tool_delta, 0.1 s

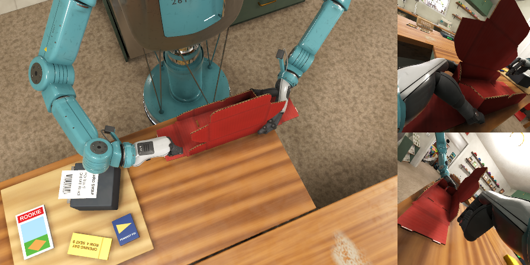R -73 869 281, 48 87 9, 86 -48 15, 0, tips 21 44 80, 18 46 124, 6 44 74. L 164 907 422, -88 37 -29, -30 3 95, 96, tips 17 21 118, 21 -116 119, 4 -110 124. Base. Camera 930, -1 93 37, 100 1 0

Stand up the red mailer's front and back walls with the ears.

R480509528500501498500t500500500i499502501m500500500 L500500500500500500500t499491503i499508503m500506501 B500500500
